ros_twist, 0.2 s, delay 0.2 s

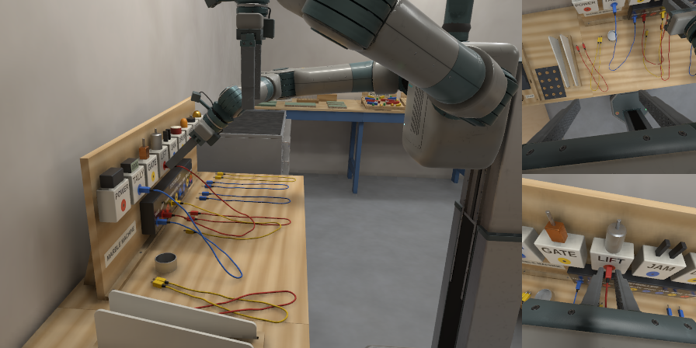R 792 -37 226, 71 0 -71, 1 -100 0, 24. L 531 229 457, 0 0 -100, 0 -100 0, 128. Base. Camera 438 1114 583, 8 -95 -31, -100 -8 1

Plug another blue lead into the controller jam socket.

right_twist: {linear: {x: -0.075, y: -0.030, z: 0.060}, angular: {x: 0.00, y: 0.00, z: -0.02}}
right_gripper: {position: 0.024}
left_twist: {linear: {x: 0.000, y: 0.000, z: 0.000}, angular: {x: 0.00, y: 0.00, z: 0.00}}
left_gripper: {position: 0.128}
cmd_vel: {linear: {x: 0.000, y: 0.000}, angular: {z: 0.00}}
